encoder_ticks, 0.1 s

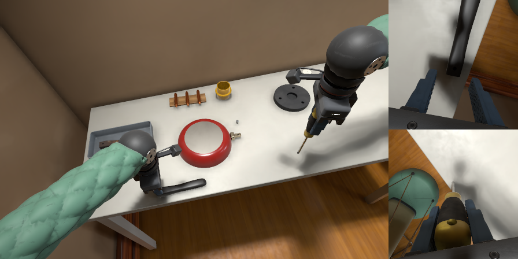R joints 95 44 -91 131 -86 90 -145, 558 -97 243, 0 0 -100, 79 -61 0, 33. L joints 104 58 -122 115 87 -68 -48, 682 324 82, 1 0 -100, -97 24 -1, 45. Torso joints 733. Base. Camera 371 284 716, 56 -19 -81, -44 -89 -10
3124,2554,1016,3540,1066,3069,394,33,3230,2709,660,3362,3040,1270,1503,45,733,0,0,2048

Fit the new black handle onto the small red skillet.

3123,2554,1016,3540,1065,3068,393,0,3225,2710,663,3366,3036,1270,1514,45,735,0,0,2048
